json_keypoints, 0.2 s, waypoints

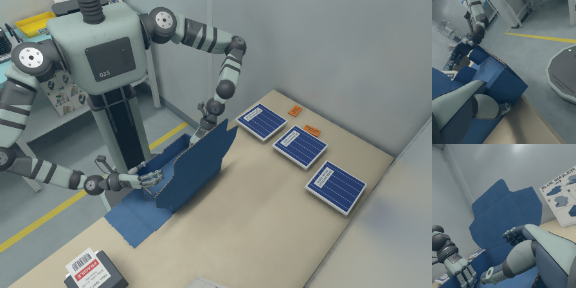R 408 -32 911, -15 99 -6, 95 16 28, 74, tips 13 -4 105, 18 83 105, 3 83 105, -10 83 102. L 360 181 822, -2 9 -100, -22 97 9, 4, tips 14 -42 103, 18 -59 104, 4 -59 105, -11 -59 102. Base. Camera 991 -182 1710, -53 37 -76, 56 83 2
{"right": {"points": [425.9, -150.1, 918.7, 363.4, -39.1, 898.2, 452.7, -24.1, 924.6], "thumb": [12.9, -4.1, 104.7], "index": [17.7, 82.8, 105.4], "middle": [3.4, 82.8, 105.0], "ring": [-10.2, 83.3, 102.1]}, "left": {"points": [362.9, 170.4, 941.4, 357.8, 192.5, 823.0, 363.0, 169.0, 820.8], "thumb": [13.5, -42.4, 102.6], "index": [17.9, -59.4, 104.4], "middle": [3.8, -58.7, 104.8], "ring": [-10.8, -58.7, 102.2]}, "base": [0.0, 0.0, 0.000]}

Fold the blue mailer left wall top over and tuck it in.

{"right": {"points": [426.2, -177.3, 922.7, 361.3, -66.7, 901.0, 455.7, -50.9, 929.6], "thumb": [12.9, -7.9, 104.2], "index": [17.7, 86.1, 104.9], "middle": [3.4, 86.5, 105.0], "ring": [-10.2, 87.1, 102.1]}, "left": {"points": [358.6, 192.5, 940.7, 358.0, 191.5, 820.2, 362.4, 172.1, 822.0], "thumb": [11.5, -54.3, 97.2], "index": [17.4, -53.3, 102.9], "middle": [3.8, -47.5, 100.8], "ring": [-10.5, -55.2, 101.3]}, "base": [-0.1, 0.6, 0.000]}
